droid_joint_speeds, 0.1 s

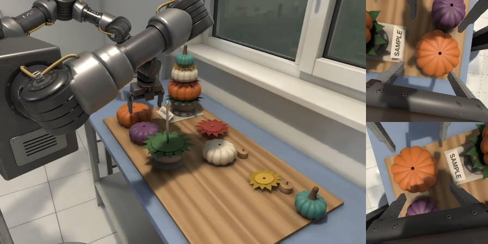R joints 112 7 -119 106 -42 2 -60, 511 13 108, 16 31 -94, 93 -36 4, 110. L joints 111 21 -126 89 -45 33 -127, 561 130 111, -13 -32 -94, -93 37 0, 110. Torso joints 630. Base. Camera -135 -777 583, 65 59 -47, 68 -74 2

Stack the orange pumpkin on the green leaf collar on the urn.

[-0.12, -0.11, 0.00, 0.01, 0.00, -0.10, 0.09, 0.00, -0.08, 0.17, -0.05, 0.19, 0.06, -0.18, -0.05, 0.00, 0.001, 0.000, 0.000, 0.00]
